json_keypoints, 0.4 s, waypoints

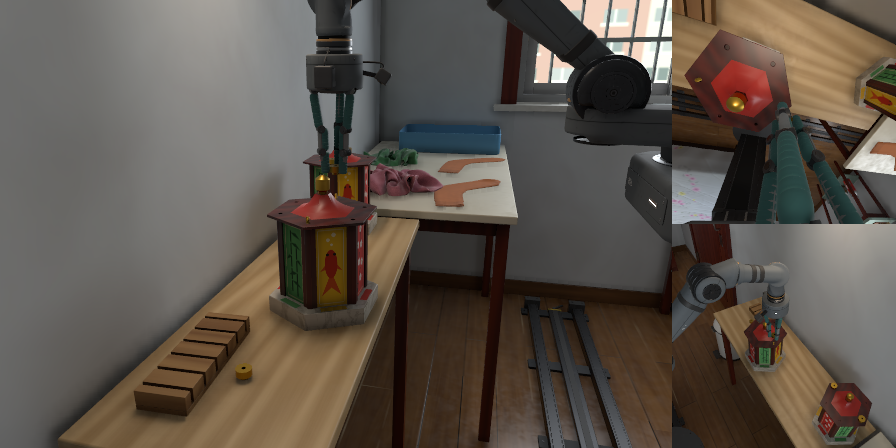R 658 -22 1013, 0 -1 -100, 87 -50 1, 23. Base. Camera 393 907 1214, 26 -91 -31, -96 -27 -1
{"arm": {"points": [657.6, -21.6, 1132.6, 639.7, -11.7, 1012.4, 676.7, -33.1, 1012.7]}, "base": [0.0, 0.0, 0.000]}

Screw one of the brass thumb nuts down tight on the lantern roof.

{"arm": {"points": [657.4, -19.8, 1101.0, 641.8, -11.3, 980.9, 674.1, -30.0, 981.1]}, "base": [0.0, -0.1, 0.000]}
